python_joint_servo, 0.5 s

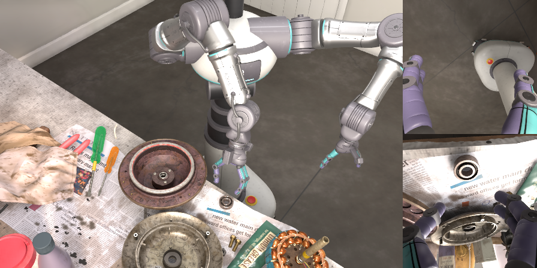R joints 142 -18 20 98 -41 -32 12, 390 -68 69, 38 -22 -90, 64 76 9, 47, tips 0 -30 96, 8 29 97, -8 29 97. L joints 127 55 27 116 97 54 -42, 292 257 -14, 0 0 -100, 0 -100 0, 83, tips 0 50 96, 8 -49 97, -8 -49 97. Torso joints 194. Camera 943 -192 825, -69 8 -72, 11 99 0
right.servo_j([2.473, -0.316, 0.351, 1.714, -0.721, -0.559, 0.214])
right.gripper.move(0.047)
right.move_thumb(0.000, -0.030, 0.096)
right.move_index(0.008, 0.029, 0.097)
right.move_middle(-0.008, 0.029, 0.097)
left.servo_j([2.220, 0.952, 0.466, 2.031, 1.691, 0.934, -0.735])
left.gripper.move(0.083)
left.move_thumb(0.000, 0.050, 0.096)
left.move_index(0.008, -0.049, 0.097)
left.move_middle(-0.008, -0.049, 0.097)
torso.move(0.194)

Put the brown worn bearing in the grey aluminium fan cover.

right.servo_j([2.417, -0.321, 0.352, 1.695, -0.790, -0.549, 0.283])
left.servo_j([2.222, 0.953, 0.466, 2.032, 1.692, 0.935, -0.736])
